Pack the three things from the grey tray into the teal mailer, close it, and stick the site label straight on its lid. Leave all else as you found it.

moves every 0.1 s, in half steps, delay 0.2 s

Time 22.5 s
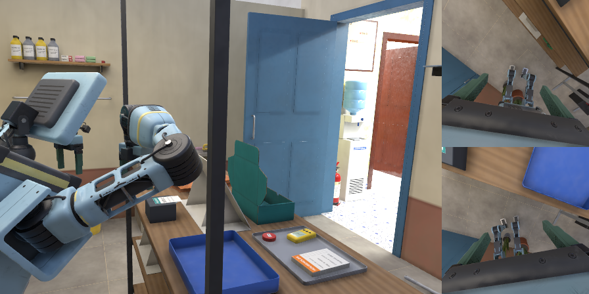C510 R436581502500600500579500439110e476545439 L367580538500600500580500440110e303543578

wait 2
B500501500
B501503499
B501505498
B501506498
B502506498
B502508497
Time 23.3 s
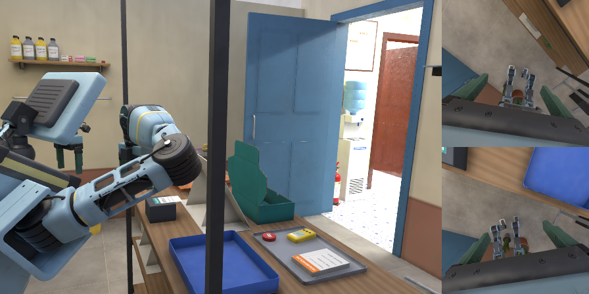C510 R436581503500600500579500439110e475545440 L366580540500600500580500439110e303543579

B502509497
B502511497
B503512496
B503513495
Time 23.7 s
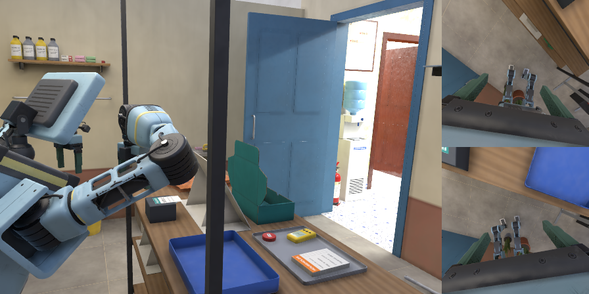C510 R434581505500600500579500438110e472545442 L365580542500600500579500439110e301543583

B503515495
B504516495
B504517495
B504518494
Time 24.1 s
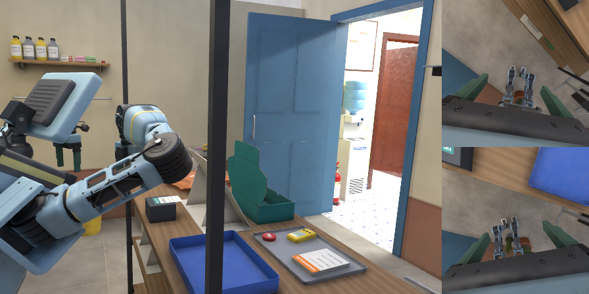C510 R430581509500600500578500437110e467545445 L362580547500600500578500437110e299543589

B505519493
B505521493
B505522493
B505523492
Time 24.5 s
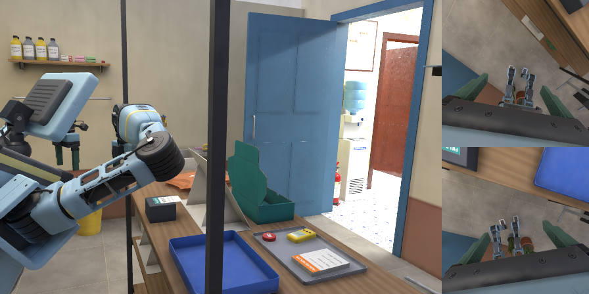C510 R426581514500600500576500435110e462545449 L358580554500600500577500436110e296543596

B506524492
B506525492
B506526491
B507527491
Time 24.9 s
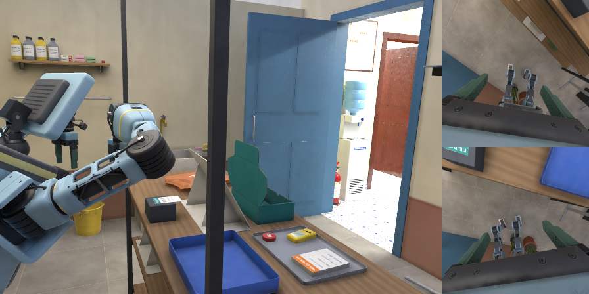C510 R420581520500600500575500434110e455545455 L354580562500600500575500434110e293543606

B507528491
B507530490
B507530490
B507531490
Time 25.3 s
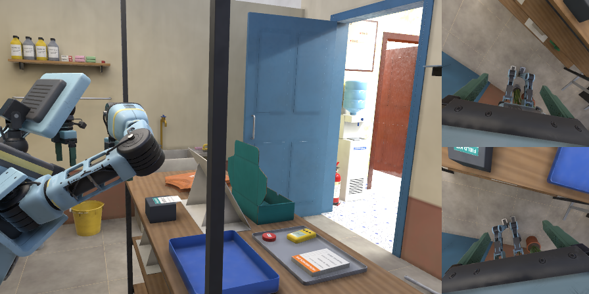C510 R415581527500600500573500432110e447545461 L349580570500600500574500432110e289543617

B507532489
B508532489
B508533489
B508534489
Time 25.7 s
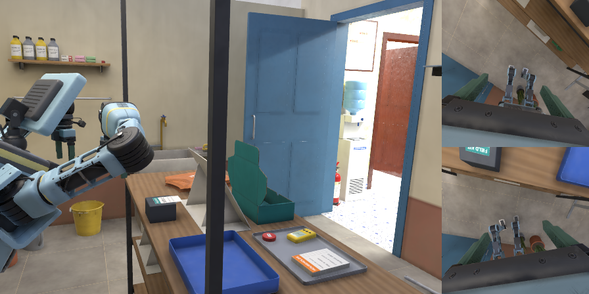C510 R407581536500600500570500429110e438545469 L343580582500600500571500430110e286543630

B509535488
B509536488
B509536488
B508537488
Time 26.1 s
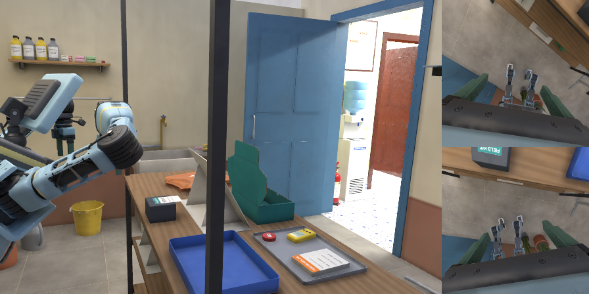C510 R401581545500600500568500427110e429545478 L339580593500600500569500427110e282543644

B509537487
B509538487
B509538487
B509539487
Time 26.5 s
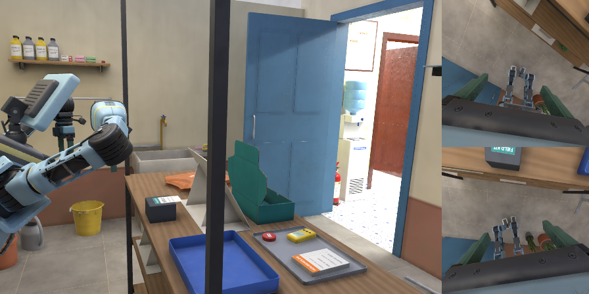C510 R394581556500600500565500424110e419545487 L334580606500600500566500425110e279543659

B510539487
B510540487
B509539487
B509540487
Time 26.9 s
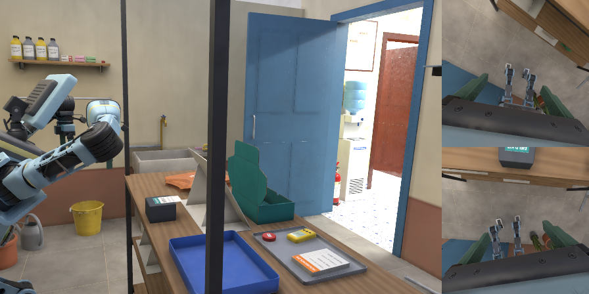C510 R387581567500600500562500422110e409545498 L329580620500600500563500422110e276543675

B510540487
B510541486
B510541486
B510541486
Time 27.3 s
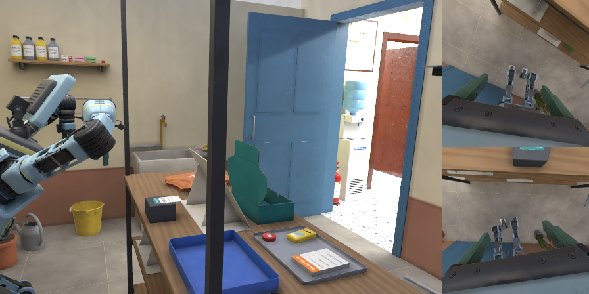C510 R380581581500600500559500419110e399545510 L324580636500600500559500419110e274543692

B510540487
B509540487
B510541486
B510540486
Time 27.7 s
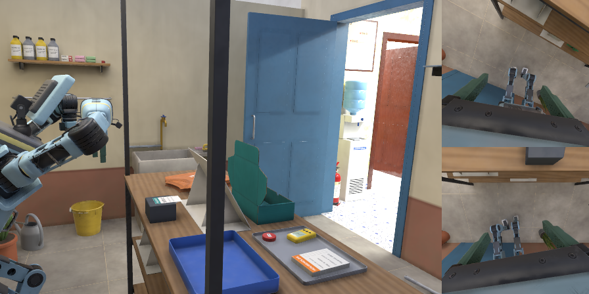C510 R374581592500600500556500417110e390545522 L320580649500600500556500417110e273543709

B510540487
B509540487
B509540487
B510539487
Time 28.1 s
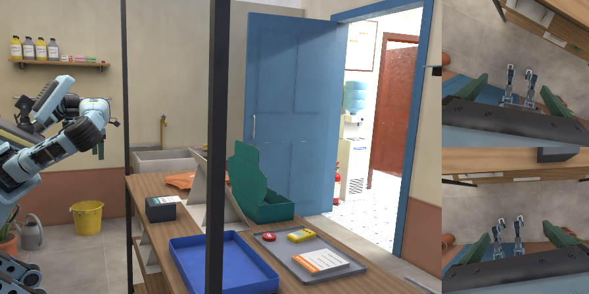C510 R369581605500600500552500415110e382545534 L317580664500600500553500415110e272543726

B510539487
B509540486
B509539487
B509538488
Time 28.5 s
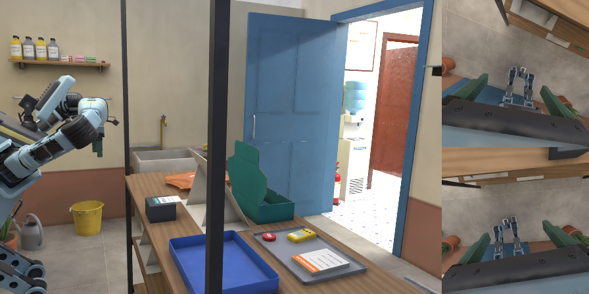C510 R363581620500600500548500412110e374545546 L315580681500600500549500413110e272543743

B509537488
B509536487
B509536488
B509536488
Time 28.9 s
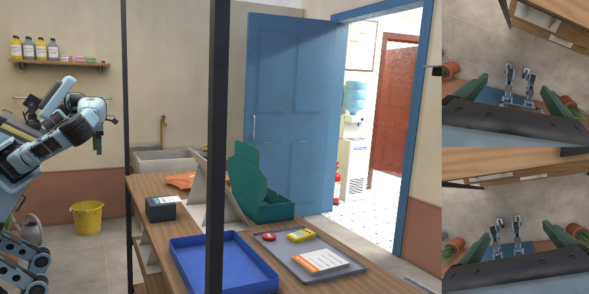C510 R359581632500600500545500410110e367545558 L313580695500600500545500411110e273543759

B508536488
B508535488
B508533489
B508533489
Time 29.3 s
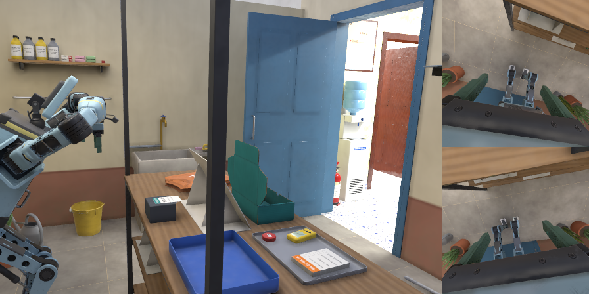C510 R355581644500600500541500409110e360545569 L311580709500600500542500409110e274543773

B508532489
B508531490
B507530490
B507529490
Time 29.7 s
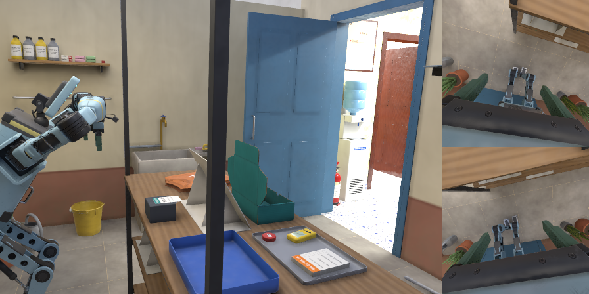C510 R352581655500600500538500408110e355545580 L311580721500600500539500408110e276543787

B507528491
B506528491
B506527491
B506526491
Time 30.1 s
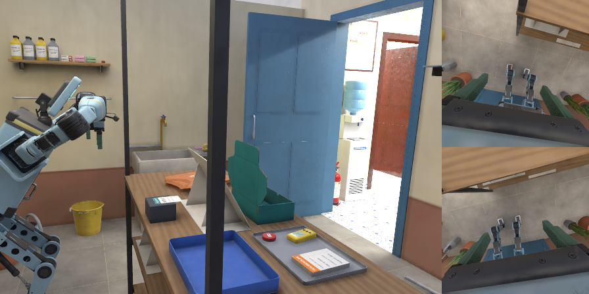C510 R351581663500600500536500407110e351545590 L311580731500600500536500407110e277543799

B506524492
B505523492
B505522493
B505521493
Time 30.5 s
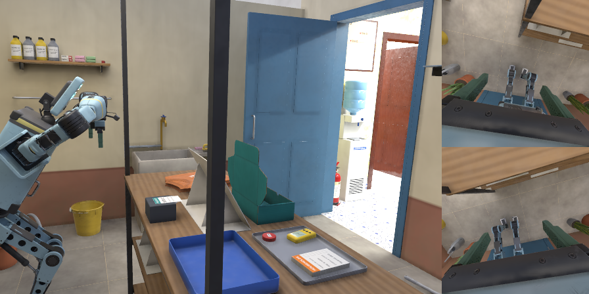C510 R349581673500600500533500406110e347545598 L311580741500600500534500406110e279543809

B505520493
B505519494
B504518494
B503516495
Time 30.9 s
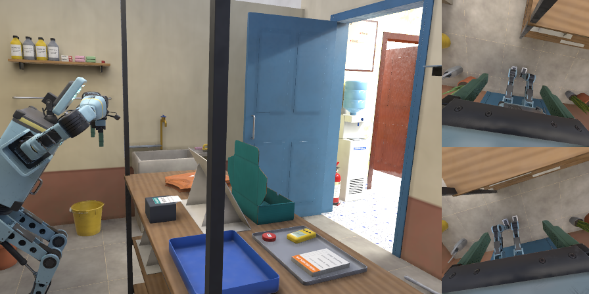C510 R347581680500600500531500405110e344545605 L311580749500600500532500405110e281543817

B503515495
B504514495
B503513496
B503511496
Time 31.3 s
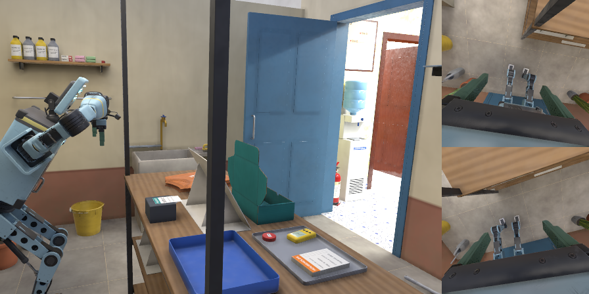C510 R346581685500600500529500404110e342545611 L311580755500600500530500405110e282543824

B502510497
B502509497
B502508497
B501506498
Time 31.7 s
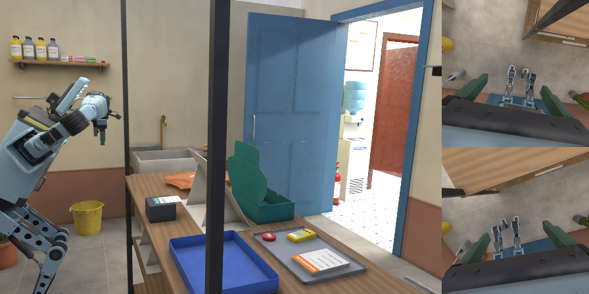C510 R346581688500600500529500404110e341545614 L311580758500600500529500404110e283543828

B501504499
B501503499
hold
B500501499
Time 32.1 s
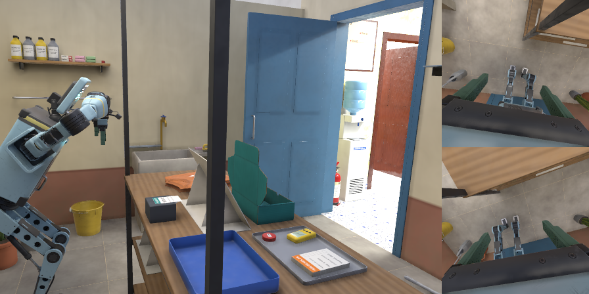C510 R346581690500600500528500404110e340545616 L311580760500600500529500404110e284543830

B500502498
B500505495
B501508491
B501512487
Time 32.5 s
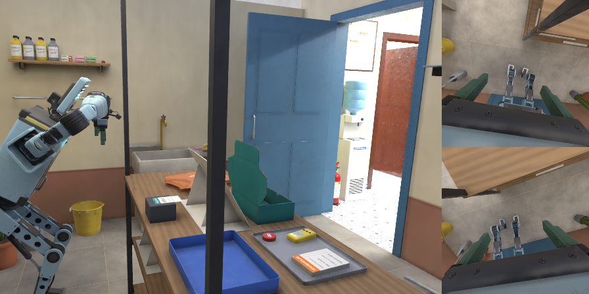C510 R345581690500600500527500404110e339545616 L312580761500600500528500404110e284543831

B501515484
B501518481
B502520478
B502522474
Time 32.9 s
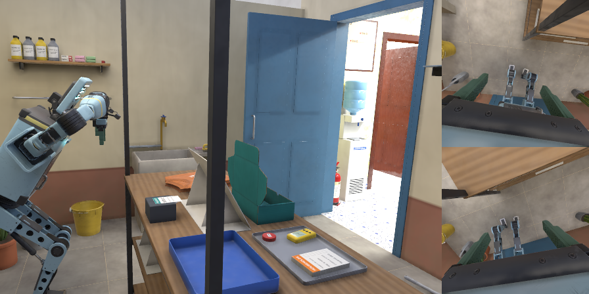C510 R344581691500600500523500403110e334545618 L313580763500600500524500403110e289543834

B502525471
B502528469
B503530467
B503532464
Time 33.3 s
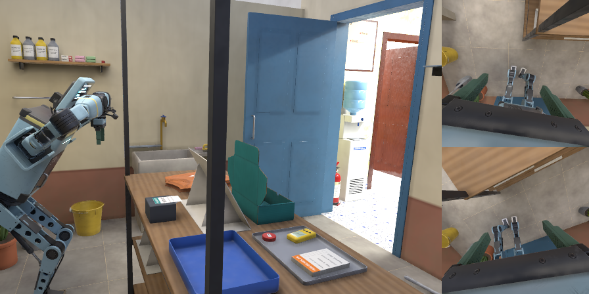C510 R340581693500600500514500401110e324545620 L316580767500600500515500401110e298543840

B503534462
B503535461
B503536460
B504537459
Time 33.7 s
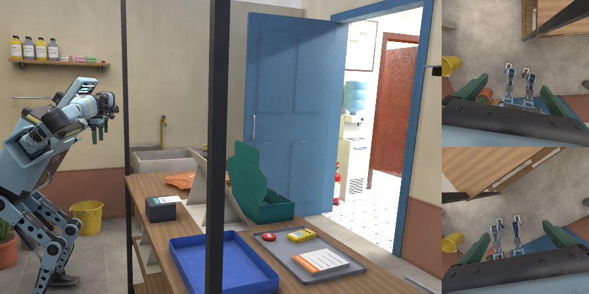C510 R335581696500600500503500400110e311545626 L319580773500600500503500400110e310543847

B504538457
B504538457
B504539456
B504539457
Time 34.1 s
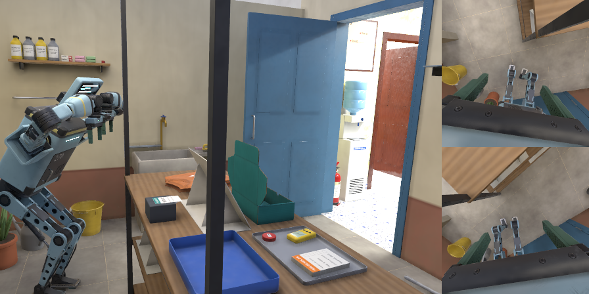C510 R331581700500600500491500400110e297545633 L324580778500600500492500400110e325543853

B503538457
B503537458
B504536459
B504535461
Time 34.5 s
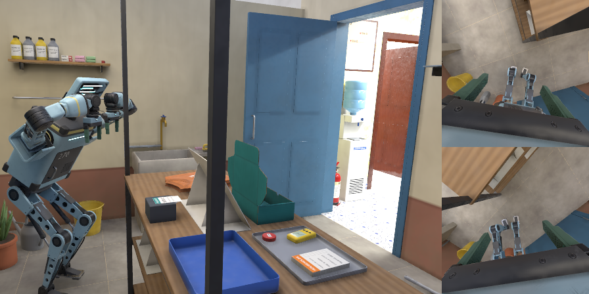C510 R325581705500600500477500403110e284545643 L331580783500600500477500403110e341543857

B503534462
B503532464
B503530466
B502528468
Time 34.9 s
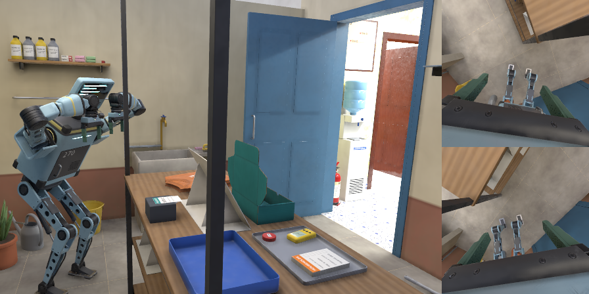C510 R322581710500600500465500406110e274545653 L337580787500600500466500406110e356543859

B502526471
B502523474
B502521477
B501518480
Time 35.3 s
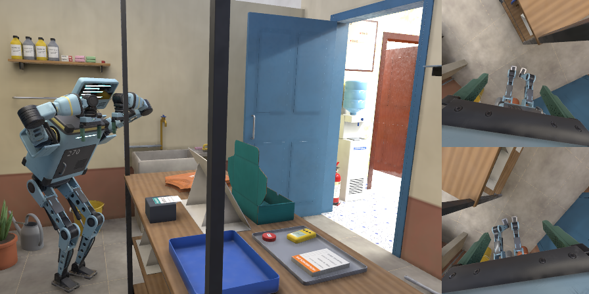C510 R320581713500600500458500409110e266545662 L341580788500600500458500409110e367543859

B501515483
B501512487
B500509490
B500506493
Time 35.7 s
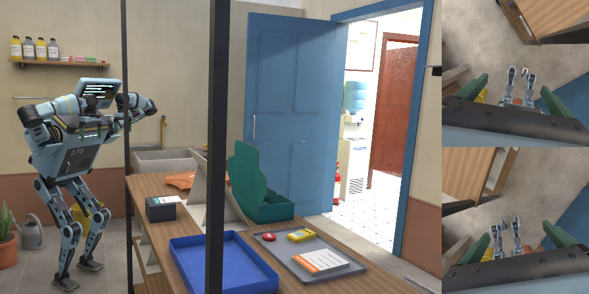C510 R319581715500600500452500412110e263545667 L344580790500600500453500412110e374543859

hold
hold
hold
hold
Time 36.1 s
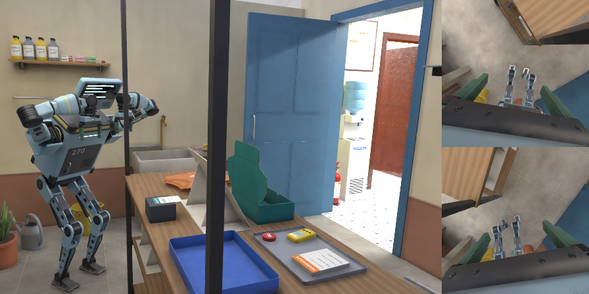C510 R319581716500600500451500413110e262545668 L345580790500600500452500413110e375543858

hold
hold
B500501499
B500502497
B500505495
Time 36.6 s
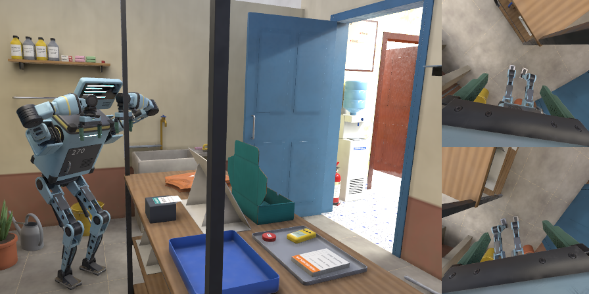C510 R319581716500600500451500413110e262545668 L345580790500600500451500413110e375543858

B500507493
B500509490
B500512488
B500514485
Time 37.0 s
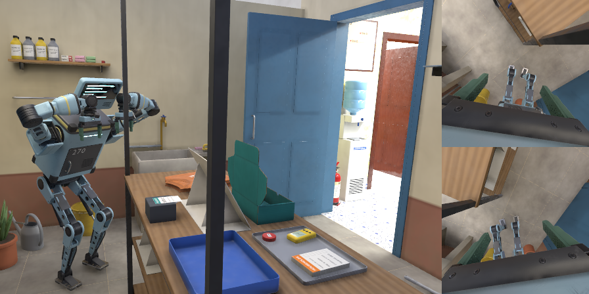C510 R318581717500600500449500414110e260545671 L346580790500600500449500414110e378543858

B500516483
B499517481
B499519480
B500521478
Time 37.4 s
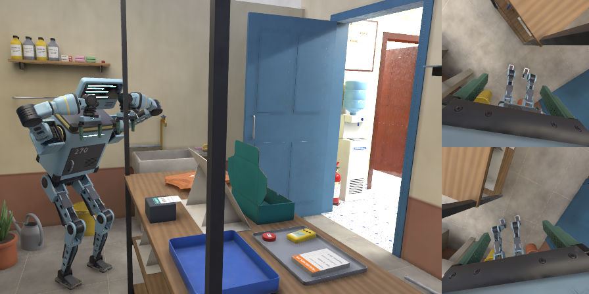C510 R317581720500600500444500417110e257545676 L349580792500600500445500417110e384543858

B500523475
B500525473
B500527472
B500528470
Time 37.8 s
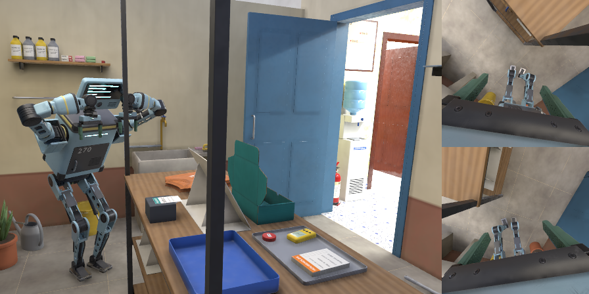C510 R315581724500600500439500421110e252545685 L352580793500600500439500421110e392543857

B500530468
B500531467
B501532466
B501534464
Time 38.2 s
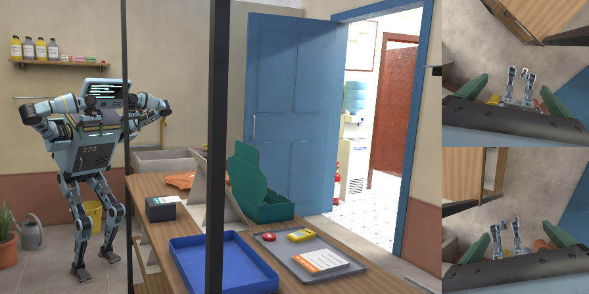C510 R314581731500600500430500428110e247545698 L358580796500600500431500428110e403543855

B500535463
B500535462
B500537460
B500538460
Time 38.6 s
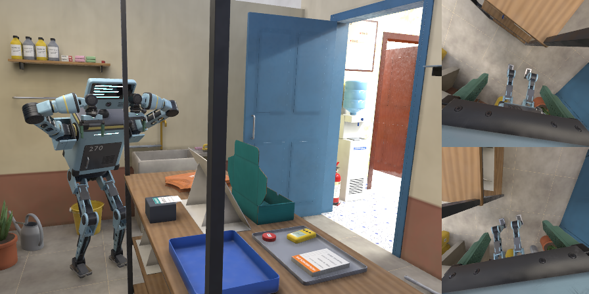C510 R313581737500600500423500436110e243545712 L364580797500600500424500435110e416543850

B501538460
B501539459
B501539458
B500540457
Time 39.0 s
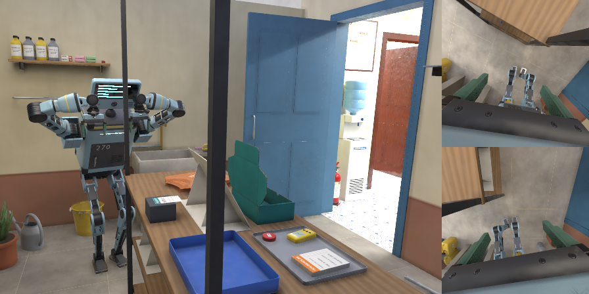C510 R313581745500600500416500446110e240545729 L371580798500600500416500445110e429543844

B500539458
B500540457
B501540457
B501540458
